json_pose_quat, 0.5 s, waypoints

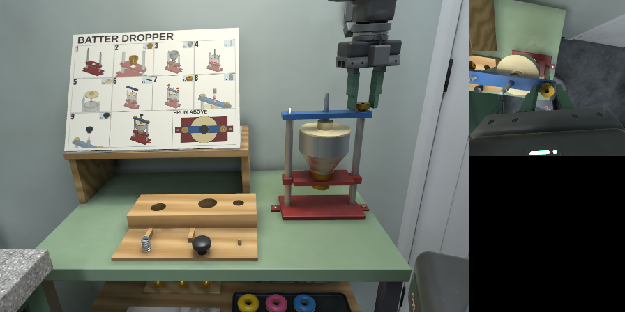R 258 -428 254, 0 0 -100, -83 -56 0, 38. Camera 246 261 392, 38 -85 -36, -92 -40 -4
{"arm": {"position": [0.258, -0.428, 0.254], "rotation": [0.000, -0.884, 0.467, 0.002], "gripper": 0.038}}

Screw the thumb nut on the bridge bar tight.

{"arm": {"position": [0.257, -0.428, 0.254], "rotation": [0.001, -0.998, -0.063, 0.002]}}
